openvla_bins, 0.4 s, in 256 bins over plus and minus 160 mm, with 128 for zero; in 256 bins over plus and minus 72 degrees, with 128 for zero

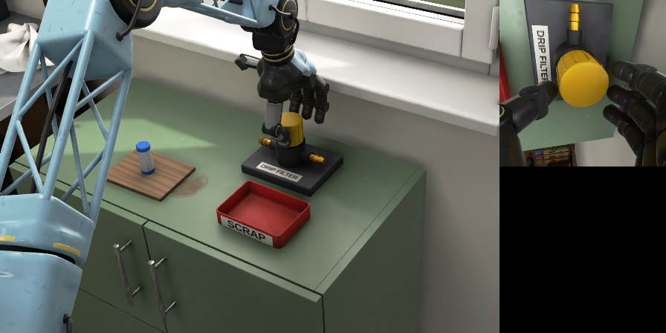R 90 -85 1596, 21 66 72, 55 -69 47, 57, tips 0 -41 175, 30 39 178, 0 39 178, -30 38 178. Camera 1815, -9 -79 -60

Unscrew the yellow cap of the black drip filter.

122 130 126 129 174 176 95 128 129 128 128 128 128 128 128 128 128 128 128
